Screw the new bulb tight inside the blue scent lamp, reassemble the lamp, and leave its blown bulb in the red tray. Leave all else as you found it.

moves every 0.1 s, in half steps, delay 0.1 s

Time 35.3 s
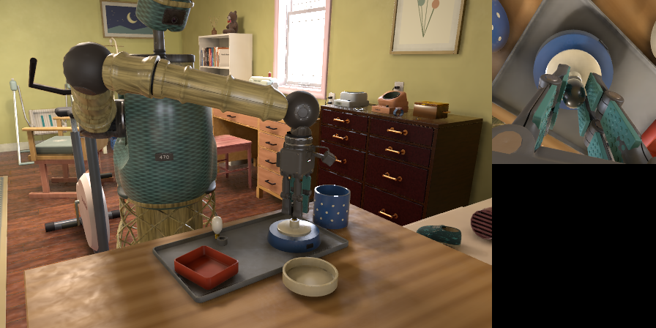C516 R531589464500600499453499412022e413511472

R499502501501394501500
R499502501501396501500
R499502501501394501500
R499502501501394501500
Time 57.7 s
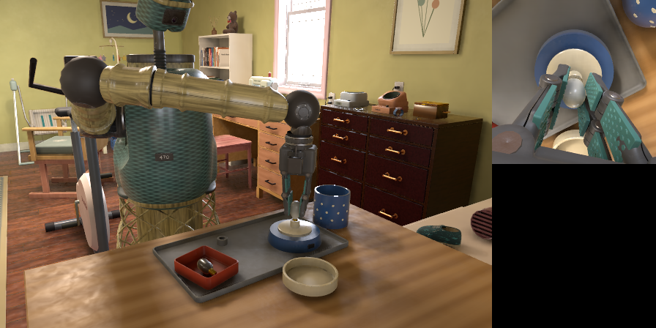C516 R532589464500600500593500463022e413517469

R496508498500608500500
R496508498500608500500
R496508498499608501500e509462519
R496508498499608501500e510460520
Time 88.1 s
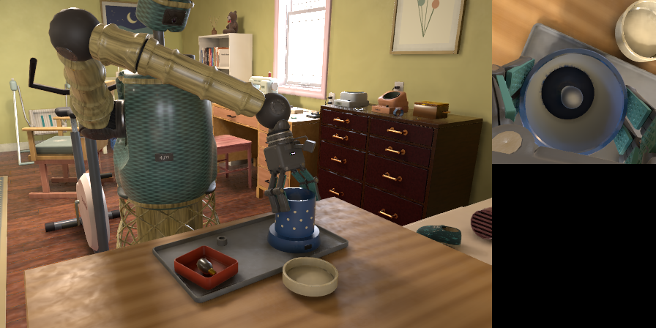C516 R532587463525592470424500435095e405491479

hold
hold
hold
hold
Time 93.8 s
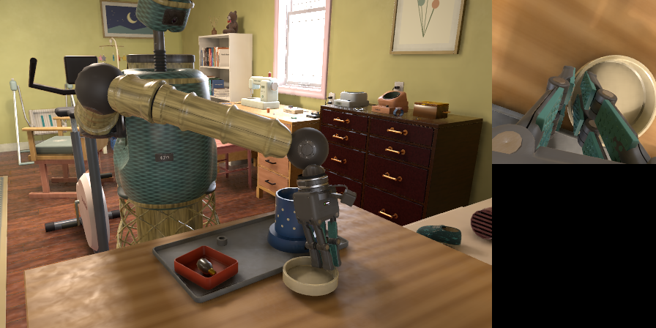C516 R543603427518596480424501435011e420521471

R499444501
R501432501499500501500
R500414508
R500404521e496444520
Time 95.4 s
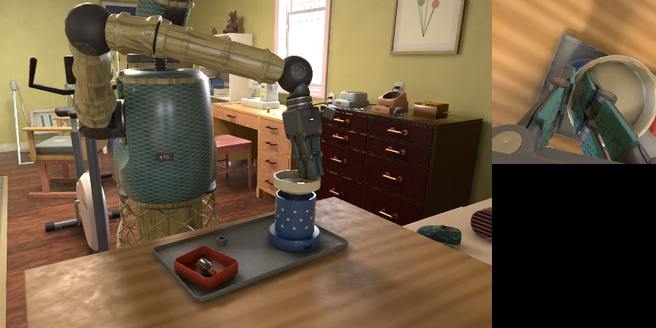C516 R540568471518596479424500435011e412488483

hold
hold
hold
hold
R497510500
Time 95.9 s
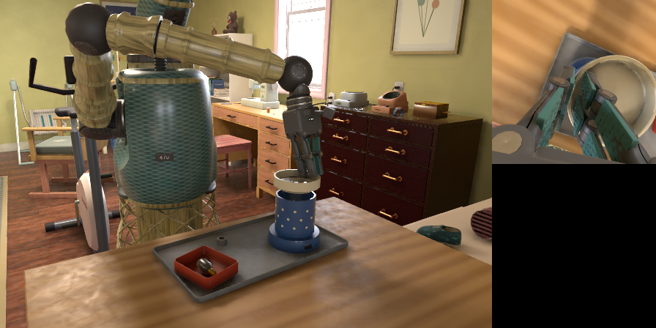C516 R540568472518596479424500435011e412488483

R497524500
R497528500
R499522501
R499510501
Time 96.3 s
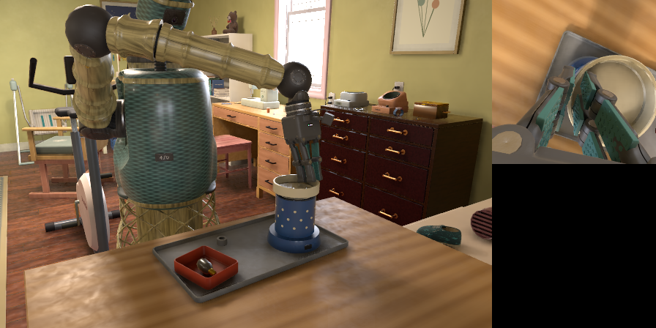C516 R540572472518596479424500435011e413489483

R500502500
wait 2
R500500500
R500500500500500500517
R500498500
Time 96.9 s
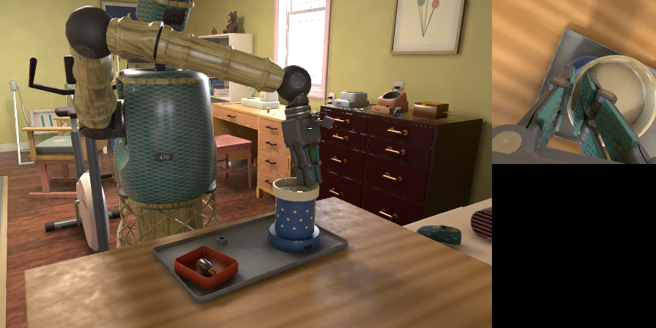C516 R540573472518596479424500435011e413490482

hold
hold
R500498500
R500498500
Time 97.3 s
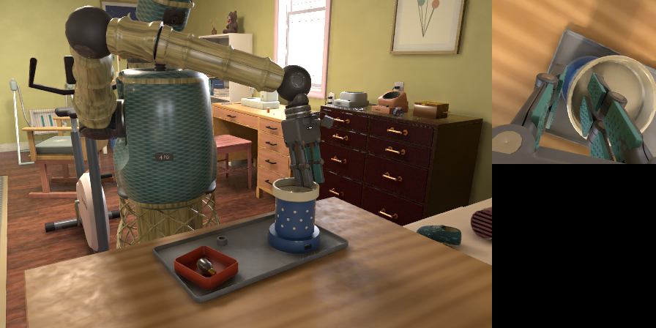C516 R540573472518596479424500435028e413490482

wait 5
R500502500
hold
hold
hold
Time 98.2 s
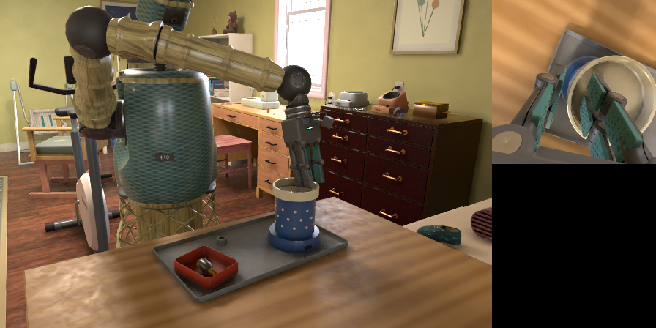C516 R540573472518596479424500435028e413490482

R500484500
R500468500496500498500
R496450501493500495500
R494434503492500494540
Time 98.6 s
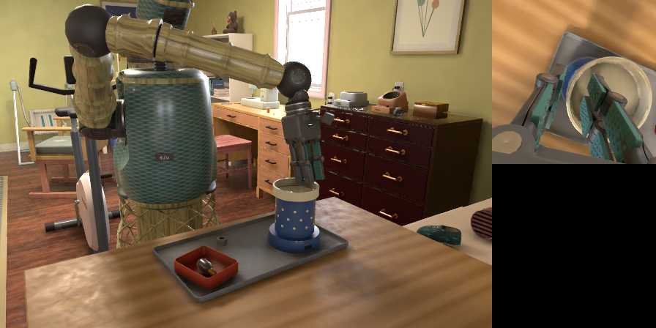C516 R540570472519596478424500435028e412488483

R486422502492500494540
R477418502493500493540
R476424500495500494540
R479436500493500495540
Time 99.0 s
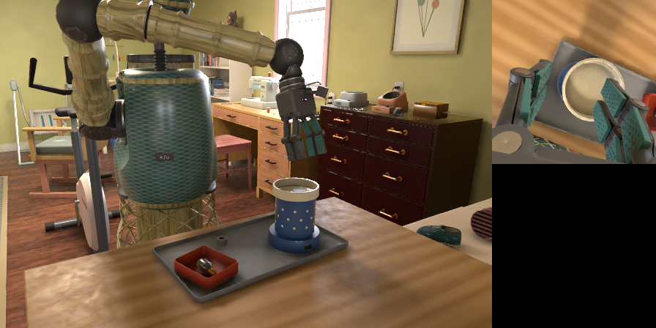C516 R537554472523593473424500435071e405480487

R486456502495500497530
R490472501
R494486500
hold
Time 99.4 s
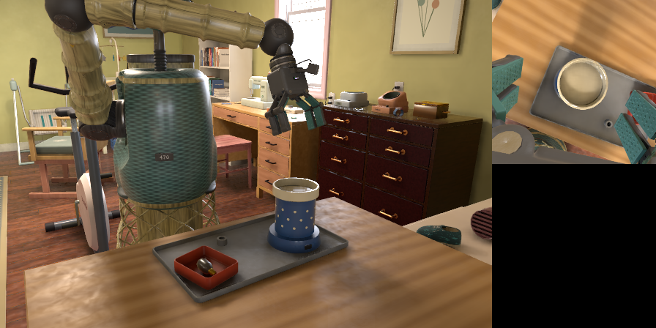C516 R533543473526592469424500435112e400475489

hold
R500500500499500499500
hold
R500500500
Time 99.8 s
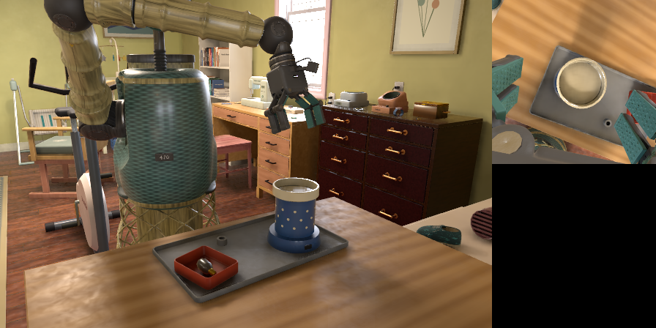C516 R533543472526591469424500435112e399474489

hold
hold
hold
hold
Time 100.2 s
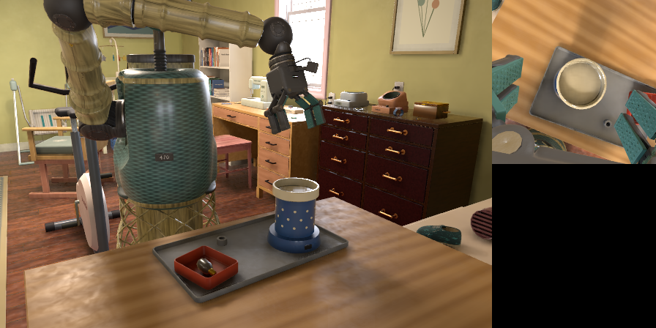C516 R533543472526591469424500435112e399474489

hold
hold
hold
hold
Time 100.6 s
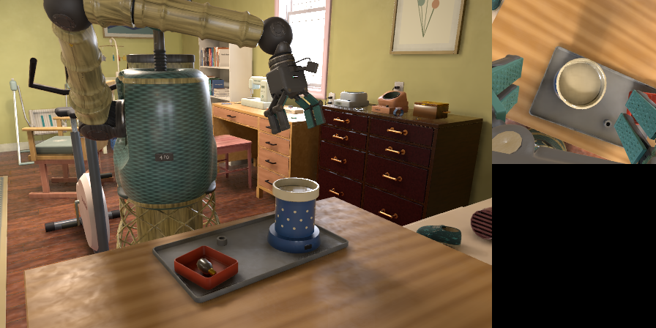C516 R533543472526591469424500435112e399474489

hold
hold
hold
hold
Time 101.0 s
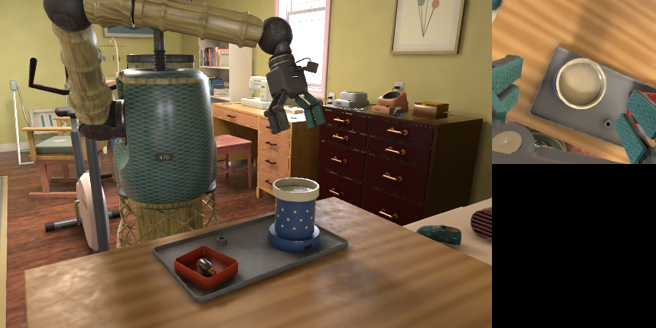C516 R533543472526591469424500435112e399474489

done
